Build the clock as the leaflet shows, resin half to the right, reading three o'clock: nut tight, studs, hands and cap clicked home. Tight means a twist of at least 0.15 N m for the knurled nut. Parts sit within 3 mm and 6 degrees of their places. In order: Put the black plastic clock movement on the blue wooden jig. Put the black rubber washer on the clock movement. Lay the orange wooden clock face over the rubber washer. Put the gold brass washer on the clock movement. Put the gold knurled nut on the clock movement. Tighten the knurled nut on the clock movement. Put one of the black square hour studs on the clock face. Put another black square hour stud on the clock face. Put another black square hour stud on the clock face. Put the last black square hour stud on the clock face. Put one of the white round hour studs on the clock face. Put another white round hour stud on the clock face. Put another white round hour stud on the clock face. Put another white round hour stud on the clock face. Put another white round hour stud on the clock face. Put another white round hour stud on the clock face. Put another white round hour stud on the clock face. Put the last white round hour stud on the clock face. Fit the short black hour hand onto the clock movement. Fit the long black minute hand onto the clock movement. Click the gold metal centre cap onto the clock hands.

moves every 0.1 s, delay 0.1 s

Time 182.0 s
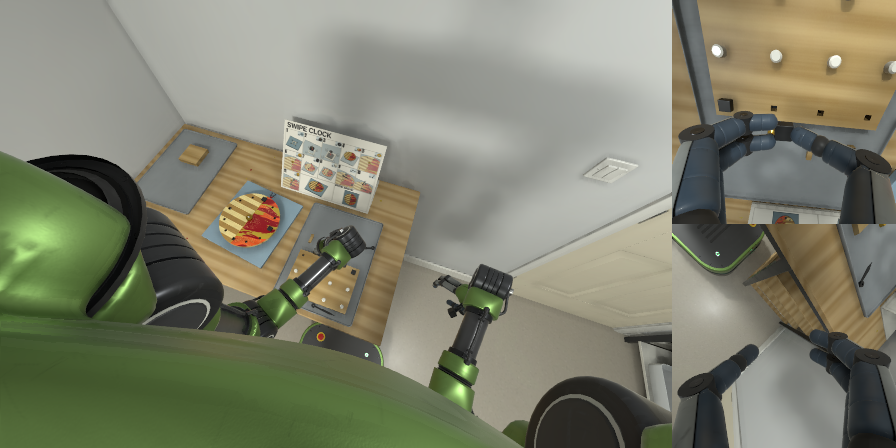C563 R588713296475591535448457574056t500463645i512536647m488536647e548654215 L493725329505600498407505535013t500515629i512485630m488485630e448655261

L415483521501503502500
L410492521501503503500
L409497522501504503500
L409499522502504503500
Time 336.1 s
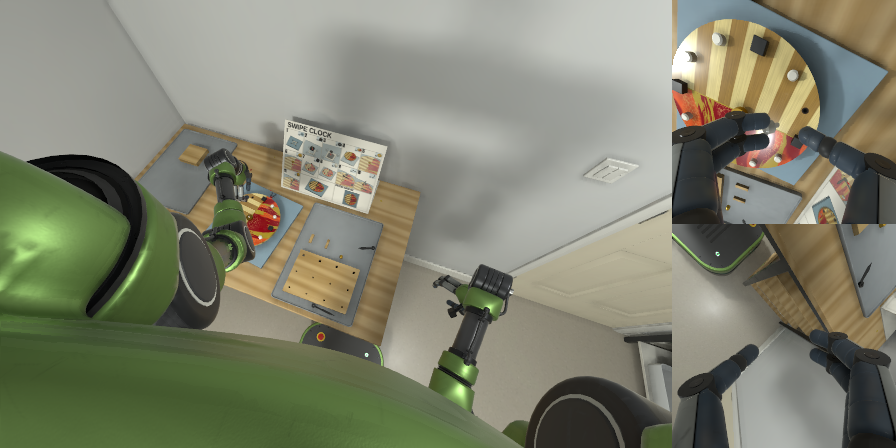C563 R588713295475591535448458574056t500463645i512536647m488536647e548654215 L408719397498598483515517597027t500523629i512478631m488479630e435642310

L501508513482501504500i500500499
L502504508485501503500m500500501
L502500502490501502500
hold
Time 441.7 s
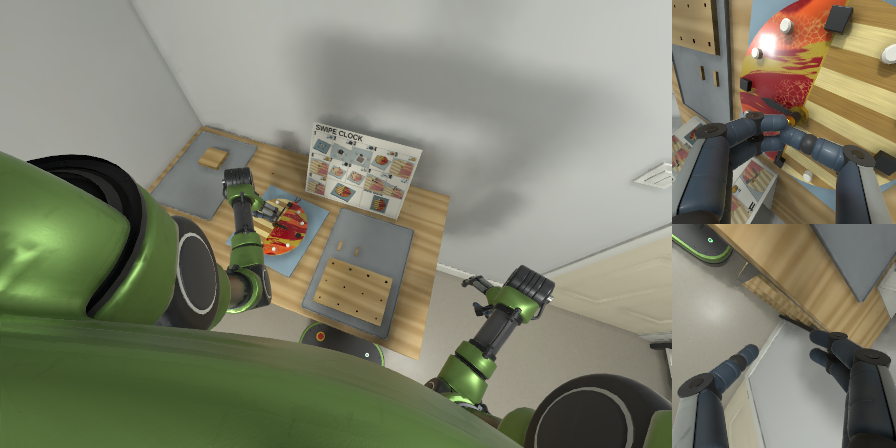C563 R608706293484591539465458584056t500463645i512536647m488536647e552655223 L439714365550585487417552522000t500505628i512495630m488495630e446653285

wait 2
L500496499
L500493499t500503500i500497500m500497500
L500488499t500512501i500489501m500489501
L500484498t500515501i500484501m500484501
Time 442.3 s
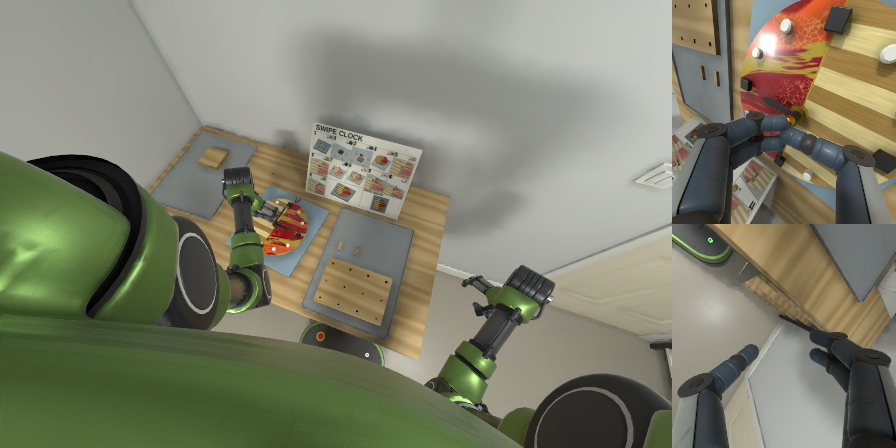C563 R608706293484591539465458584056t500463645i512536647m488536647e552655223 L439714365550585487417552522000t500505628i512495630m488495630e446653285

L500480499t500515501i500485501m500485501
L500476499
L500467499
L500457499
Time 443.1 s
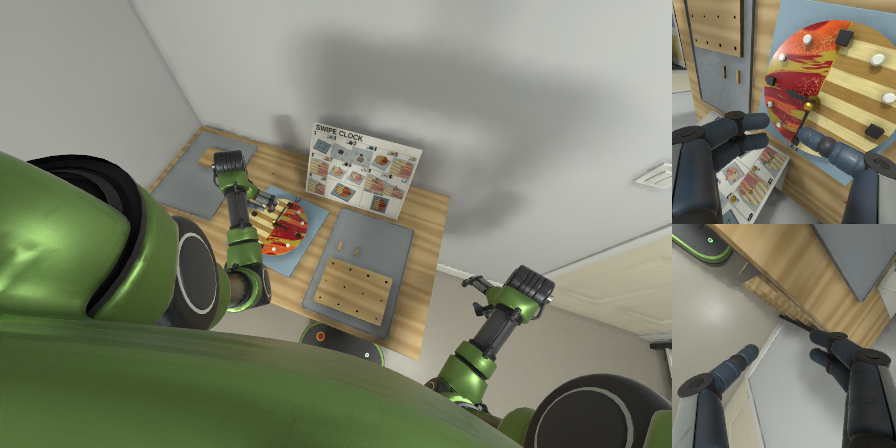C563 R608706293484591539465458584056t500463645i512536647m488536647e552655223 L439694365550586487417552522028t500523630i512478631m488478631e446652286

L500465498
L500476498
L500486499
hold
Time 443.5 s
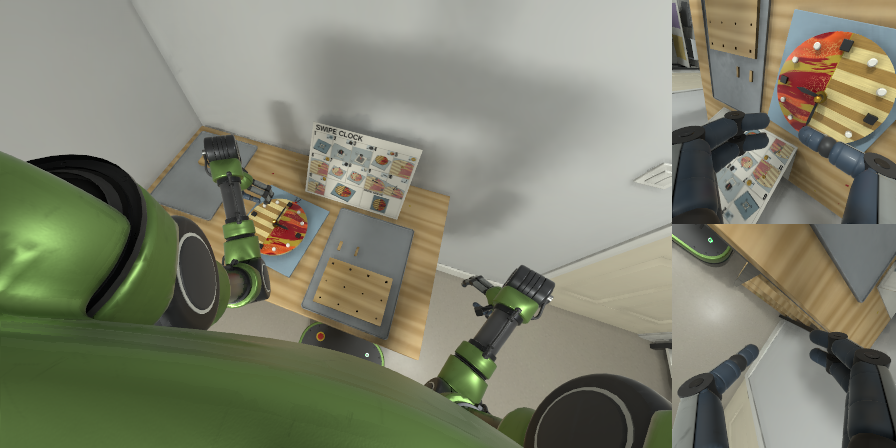C563 R608706293484591539465458584056t500463645i512536647m488536647e552655223 L439682365550586487417552522028t500523630i512478631m488478631e445652289

hold
hold
hold
hold
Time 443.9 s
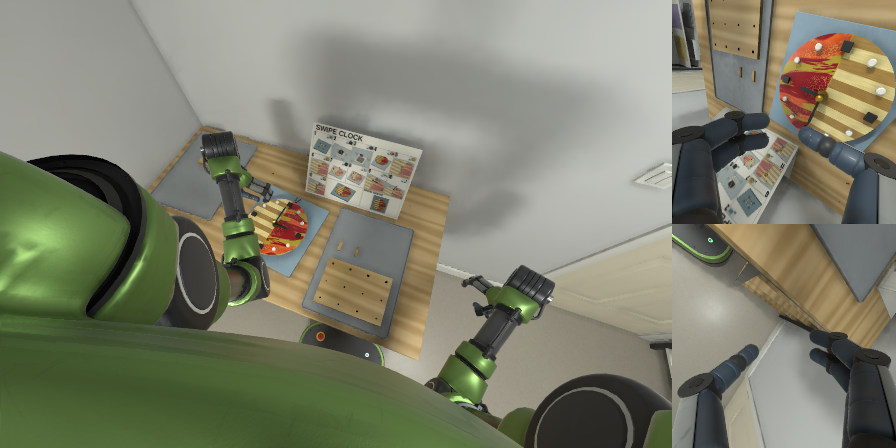C563 R608706293484591539465458584056t500463645i512536647m488536647e552655223 L439680365550585487417552522028t500523630i512478631m488478631e445651289

hold
hold
hold
hold
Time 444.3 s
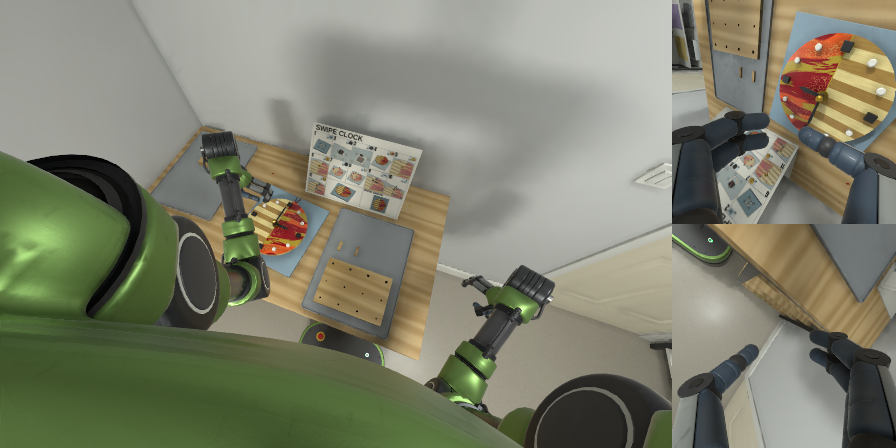C563 R608706293484591539465458584056t500463645i512536647m488536647e552655223 L439680365550585487417552522028t500523630i512478631m488478631e445651289

hold
hold
hold
hold
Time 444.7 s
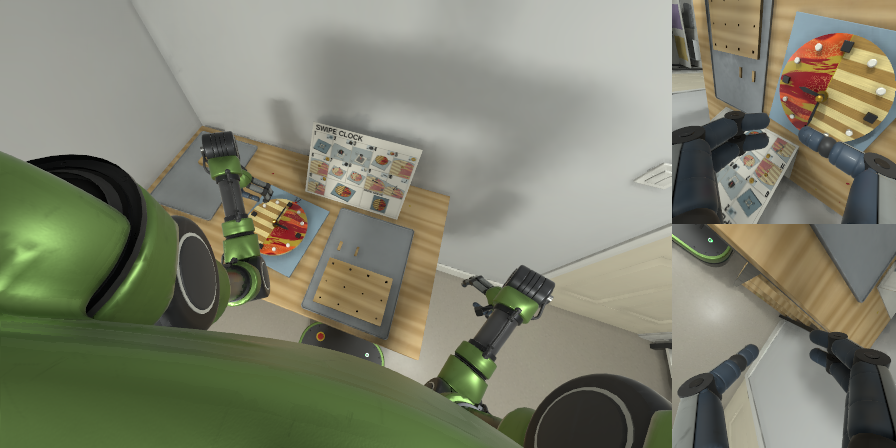C563 R608706293484591539465458584056t500463645i512536647m488536647e552655223 L439680365550585487417552522028t500523630i512478631m488478631e445651289

done
